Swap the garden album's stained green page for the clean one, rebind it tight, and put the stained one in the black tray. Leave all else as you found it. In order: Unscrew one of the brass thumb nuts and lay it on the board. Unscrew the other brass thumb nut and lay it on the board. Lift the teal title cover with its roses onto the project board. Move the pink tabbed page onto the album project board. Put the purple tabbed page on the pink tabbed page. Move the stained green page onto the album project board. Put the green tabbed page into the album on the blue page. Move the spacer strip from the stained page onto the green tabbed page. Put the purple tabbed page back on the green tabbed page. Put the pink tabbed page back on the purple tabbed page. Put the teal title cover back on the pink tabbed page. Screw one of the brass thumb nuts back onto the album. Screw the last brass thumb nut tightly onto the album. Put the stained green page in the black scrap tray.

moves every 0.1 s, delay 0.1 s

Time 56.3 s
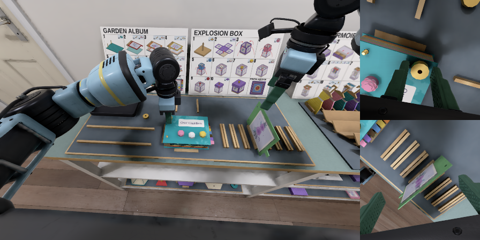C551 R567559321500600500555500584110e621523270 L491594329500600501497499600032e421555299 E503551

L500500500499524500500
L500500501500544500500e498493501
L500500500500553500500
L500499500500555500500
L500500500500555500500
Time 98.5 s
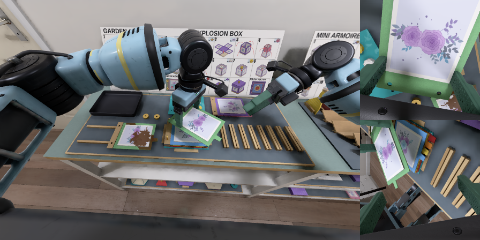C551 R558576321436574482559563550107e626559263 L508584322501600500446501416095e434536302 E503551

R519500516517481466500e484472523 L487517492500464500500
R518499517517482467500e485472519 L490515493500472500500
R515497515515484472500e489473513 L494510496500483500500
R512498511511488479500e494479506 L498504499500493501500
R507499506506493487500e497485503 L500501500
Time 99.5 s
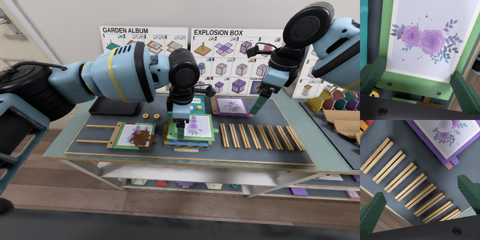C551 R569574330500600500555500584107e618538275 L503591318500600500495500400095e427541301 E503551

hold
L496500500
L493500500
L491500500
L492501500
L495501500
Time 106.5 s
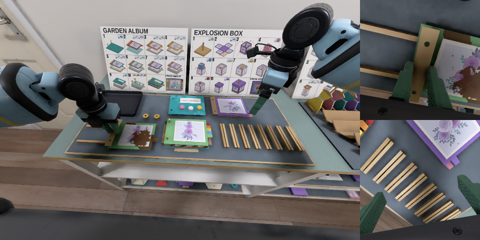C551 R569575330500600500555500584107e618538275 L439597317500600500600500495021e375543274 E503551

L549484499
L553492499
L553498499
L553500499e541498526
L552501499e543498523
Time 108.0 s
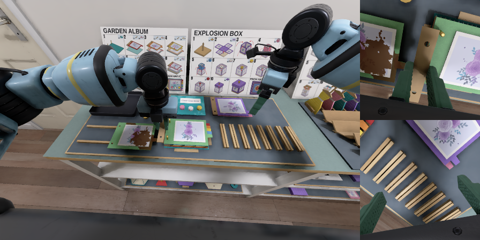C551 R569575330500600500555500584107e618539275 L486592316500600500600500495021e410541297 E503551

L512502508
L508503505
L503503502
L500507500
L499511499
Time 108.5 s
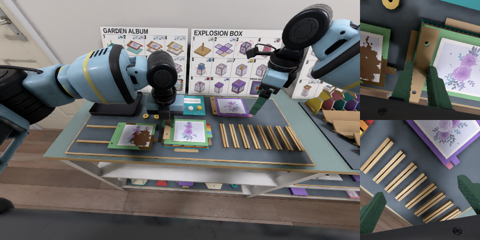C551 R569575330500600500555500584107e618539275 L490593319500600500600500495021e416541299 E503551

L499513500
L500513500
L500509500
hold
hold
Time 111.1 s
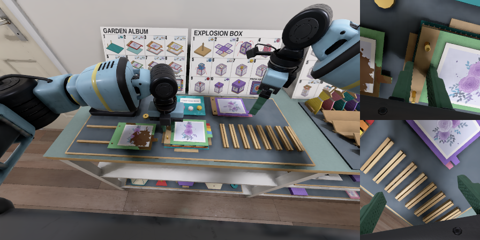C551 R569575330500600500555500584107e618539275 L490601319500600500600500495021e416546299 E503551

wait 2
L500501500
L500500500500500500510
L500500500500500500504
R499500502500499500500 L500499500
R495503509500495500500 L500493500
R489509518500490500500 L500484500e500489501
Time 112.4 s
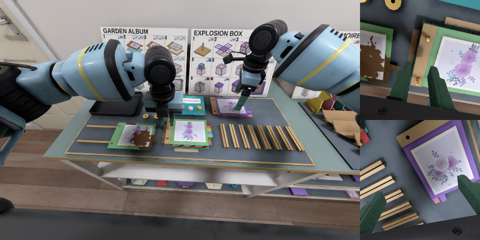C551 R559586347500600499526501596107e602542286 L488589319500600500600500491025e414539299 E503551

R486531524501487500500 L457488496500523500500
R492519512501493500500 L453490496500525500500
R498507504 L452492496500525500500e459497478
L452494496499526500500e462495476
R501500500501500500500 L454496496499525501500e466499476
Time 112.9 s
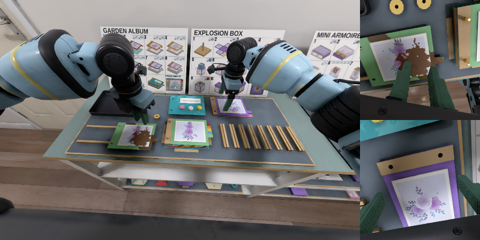C551 R553598358500600499506501600107e590547291 L466583317500600501588500452025e393537289 E503551

R500500500 L463500497500520501500e473502479
L474504498500514500500
L486502499500508500500
hold
R500500500
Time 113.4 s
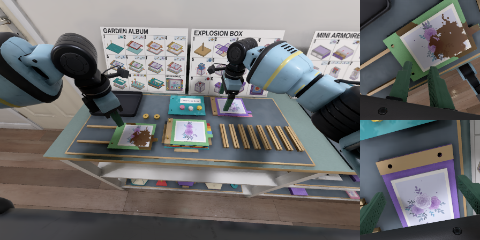C551 R553598358500600500506500600107e590547291 L448583316500600500567500426025e380538279 E503551

hold
hold
R499505500
R500511500
R500515500
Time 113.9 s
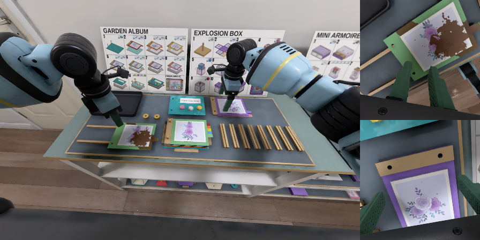C551 R553600358500600500506500600107e590547291 L448583316500600500567500426025e380538280 E503551

R500515501500499500500
R500512501
R500507500
R500504499
hold
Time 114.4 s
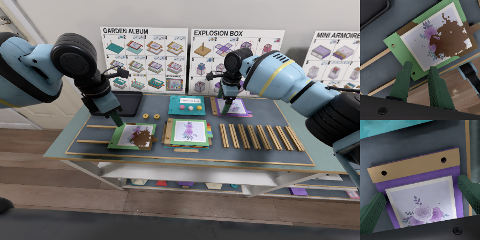C551 R553606358500600500505500600107e589551291 L448583316500600500567500426025e380538280 E503551

R500500500
R500500500500500500475
hold
hold
hold
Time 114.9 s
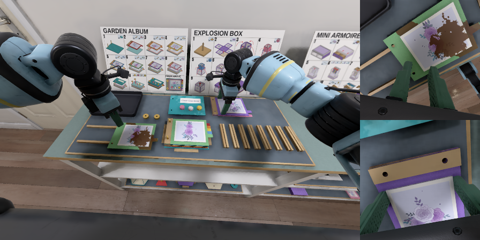C551 R553606358500600500505500600095e589551291 L448583316500600500567500426025e380538280 E503551

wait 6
R500498500
R500495500
R500491500
R499488499e501489502
R492479493e503487501
R482470484 L500500500
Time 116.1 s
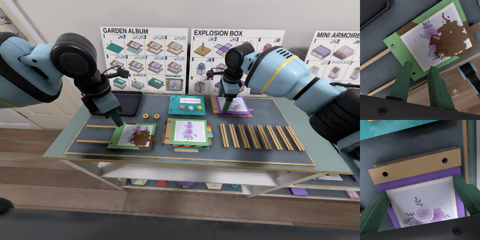C551 R552601357500600500505500600095e590548291 L448583316500600500567500426025e380538279 E503551

R471471474
R463478467
R459488465499500500500
R459496464
R459500464e489500504
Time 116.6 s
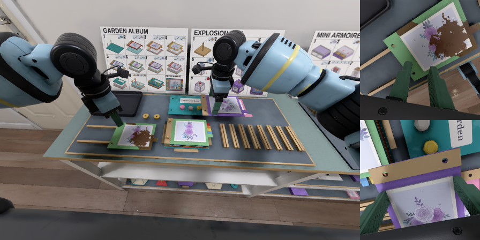C551 R534590342500600501505499600095e591545291 L448583316500600500567500426025e380538280 E503551

R459500464
R459500464 L500500500
R460501465
R468505472499501500500
R478509480
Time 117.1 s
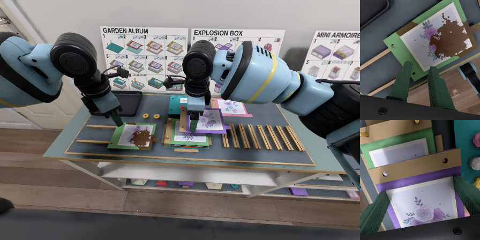C551 R512590323500600501505499600095e583546293 L448583316500600500567500426025e380538280 E503551

R488507489
hold
hold
hold
R493499501
R486498501
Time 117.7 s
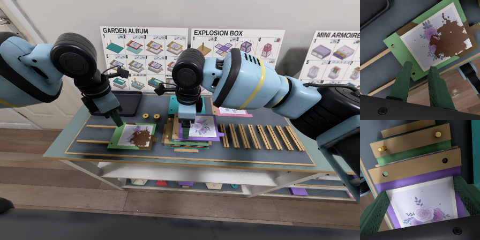C551 R507592319500600500506500600095e579548294 L448583316500600500567500426025e380538280 E503551

R482499501
R484501501
R490502501
R497503500
R500507500
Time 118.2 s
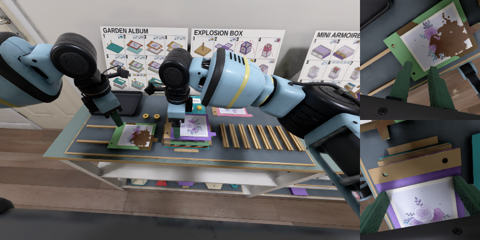C551 R500592319500600500506500600095e571547295 L448583316500600500567500426025e380538280 E503551

R500511500
R500513500
R500513500e502504499
R500508500
hold
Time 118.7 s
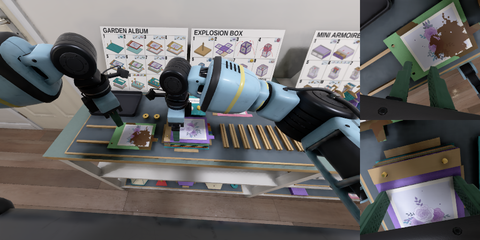C551 R500598319500600500506500600095e572550294 L448583316500600500567500426025e380538280 E503551

hold
hold
R500502500
R500504501500500500512
hold
hold
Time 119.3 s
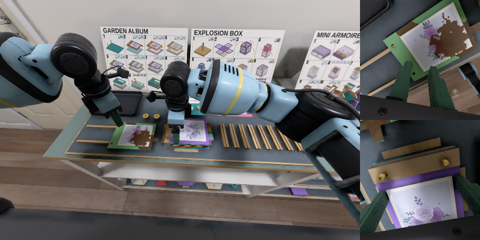C551 R500600319500600500506500600107e572551294 L448583316500600500567500426025e380538280 E503551

hold
R500499499
R500494499
R501487500
R501480501
R502478501
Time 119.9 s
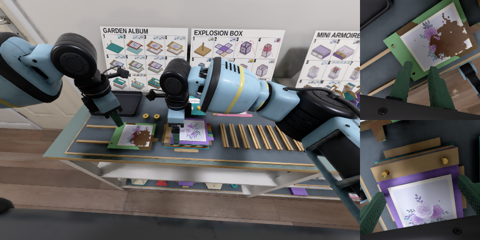C551 R500597319500600500506500600107e572550294 L448583316500600500567500426025e380538280 E503551

R508484506
R517491513
R528498521
R536501527
R540501529e525495495
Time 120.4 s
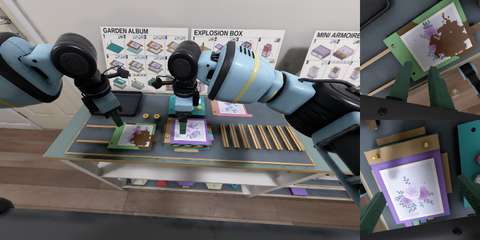C551 R507590325500600500506500600107e576546294 L448583316500600500567500426025e380538280 E503551

R540500529
R540500529
R540500529
R540500530
R540500530
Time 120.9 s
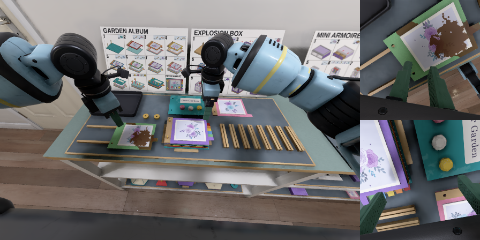C551 R529590341500600499506501600107e587545292 L448583316500600500567500426025e380538280 E503551

R540503529
R539509528
R531520523501500500500
R522527517
R511520509
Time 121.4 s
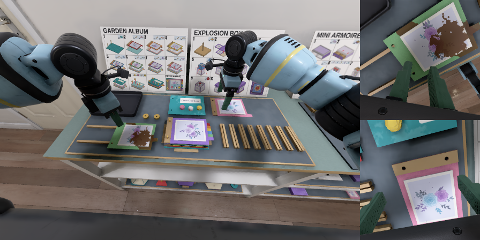C551 R550594356500600499506501600107e590546291 L448583316500600500567500426025e380538280 E503551

hold
hold
hold
R501500500
hold
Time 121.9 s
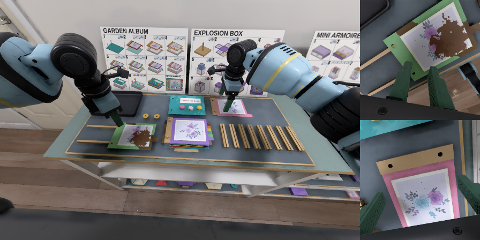C551 R553599358500600500506500600107e590548291 L448583316500600500567500426025e380538280 E503551

R500501500
R499505500e500499500
R499510500
R500514501
R500516501
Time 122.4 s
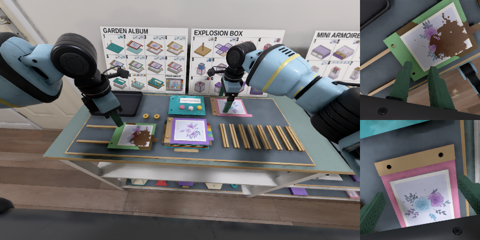C551 R553601358500600500506500600107e590548291 L448583316500600500567500426025e380538280 E503551

R499512500
R500506500
R500503500
hold
hold
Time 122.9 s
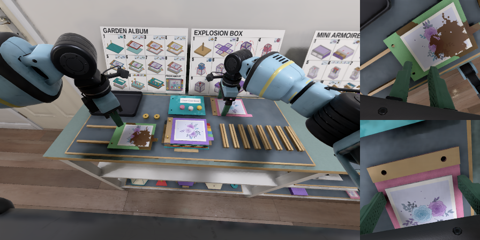C551 R553607358500600500506500600107e589551290 L448583316500600500567500426025e380538280 E503551

R500500500500500500475
hold
hold
hold
hold
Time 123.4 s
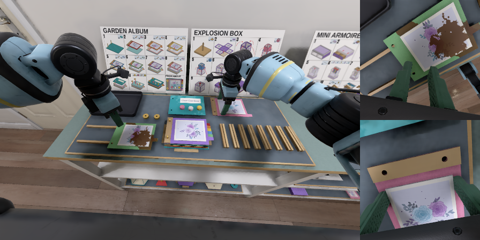C551 R553607358500600500506500600095e589551290 L448583316500600500567500426025e380538280 E503551

hold
R500498500
R500495500
R500491500
R499487499
R492479492
R482471484
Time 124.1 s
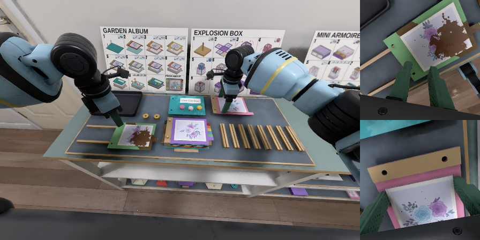C551 R552602357500600500506500600095e590549290 L448583316500600500567500426025e380538279 E503551

R471469475e503487500
R463473467e500489501
R460485464e498495501
R459496464
R459500464
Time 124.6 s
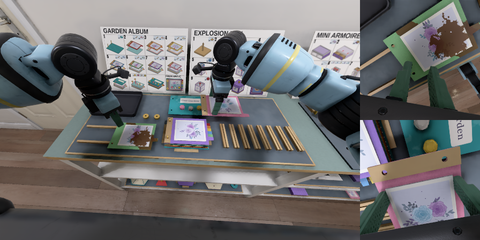C551 R534590342500600501506499600095e591544291 L448583316500600500567500426025e380538280 E503551

R459500464
R459501464
R460502465
R468505471e483503504
R478508480e487502503
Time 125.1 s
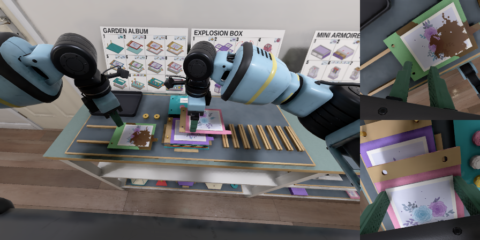C551 R512590323500600500506500600095e583547293 L448583316500600500567500426025e380538280 E503551

R489506490
R496502497
hold
hold
R493499500
R486498500
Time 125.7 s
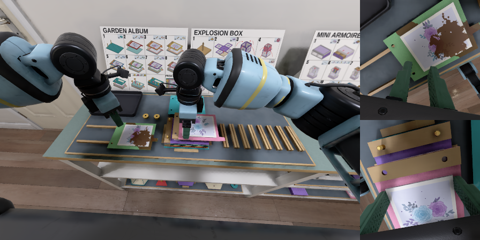C551 R508592319500600500506500600095e579547294 L448583316500600500567500426025e380538280 E503551

R482499501
R483501501
R490502500
R497503500
R500507500
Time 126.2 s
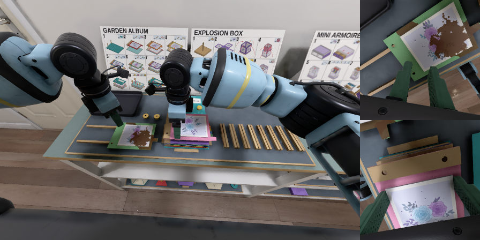C551 R500592319500600500506500600095e572547295 L448583316500600500567500426025e380538280 E503551

R500511500
R500513500
R500513500
R501508500
hold
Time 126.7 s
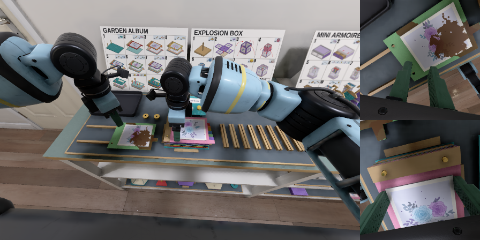C551 R500598319500600500506500600095e572550294 L448583316500600500567500426025e380538280 E503551

hold
R500500500500500500512
hold
hold
hold
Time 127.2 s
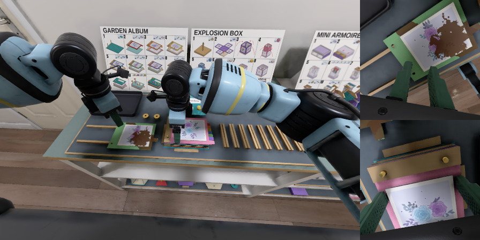C551 R500599319500600500506500600107e572551294 L448583316500600500567500426025e380538280 E503551

R500499500
R500494500
R500488500
R500483500
R501481501 L501500502500501500540
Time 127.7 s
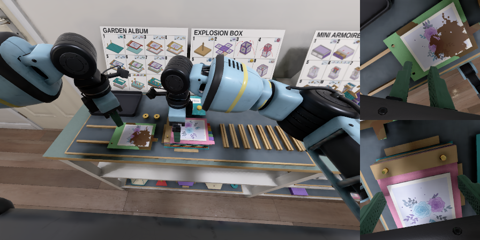C551 R500596319500600500506500600107e572550294 L448583316500600500567500426025e380538280 E503551

R506485507 L507499509500504500540
R514491516500500499460 L515499518500509500540
R524498526500500500460e512493499 L524502528500514500540
R530501532500500500460 L531507536500518500536
R533501535500500500467 L534510540500520500500
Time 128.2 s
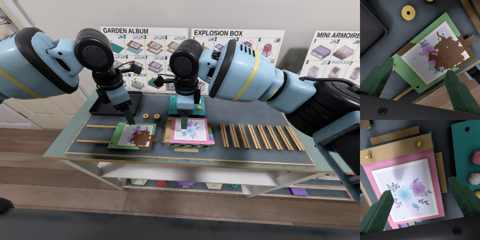C551 R508590328500600500506500600076e575545295 L456583326500600500554500416083e387538286 E503551

R532500536 L534512540500521500500e542502523
R532500536 L533511540501521500500e545500521
R533500535 L533509541501521500500e546501517
R533500535 L534507541501521500500
R531503534 L533505539501520500500
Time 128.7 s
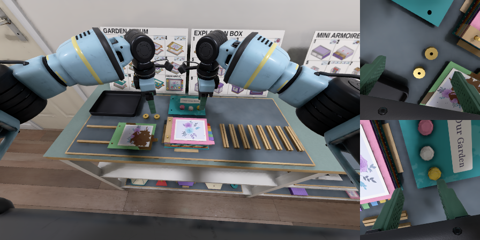C551 R526590347500600500506500600050e580544294 L475589347500600499517499401098e412540298 E503551

R525515528 L527514532501516500500
R517525520 L519525523501511500500
R509520510 L509520513501506500500
R502507503
hold
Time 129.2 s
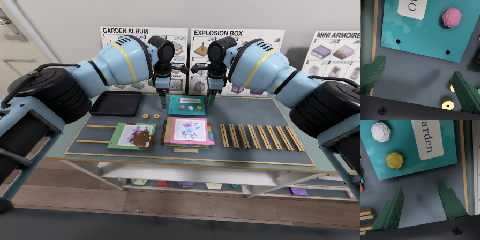C551 R536598358500600499506501600050e578546294 L485597360500600499495499400098e434543302 E503551

hold
hold
hold
R500504500 L500506500
R499509500 L500512500
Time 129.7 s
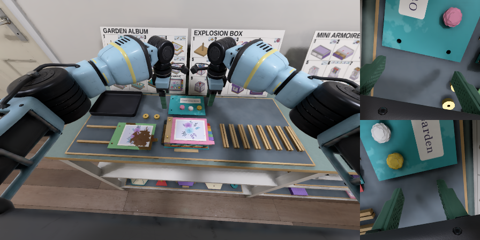C551 R536598358500600500506500600050e578546294 L485597360500600500495500400098e434543302 E503551

R499513500 L500515500
R499514500 L500514500
R500513500 L500511499
R499509500 L501508499
R498505500 L501505500
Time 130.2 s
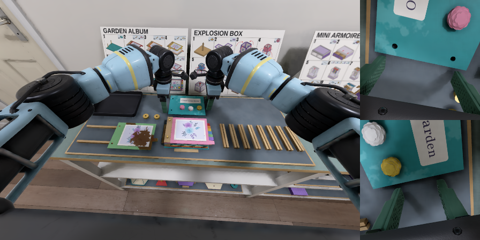C551 R536605358500600500506500600050e578550294 L485604360500600500495500400098e434547302 E503551

R497503500 L502503500
R497502500 L504501500
R496501500 L505500500
R496500500 L504500500
R496500500 L504500500
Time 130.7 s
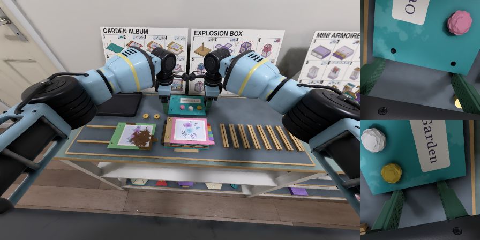C551 R535606358501600500506500600050e576551294 L487605360499600500495500400098e436548302 E503551

hold
hold
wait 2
R496497500 L505497499
R496495500 L505495499
R495491500 L504491499
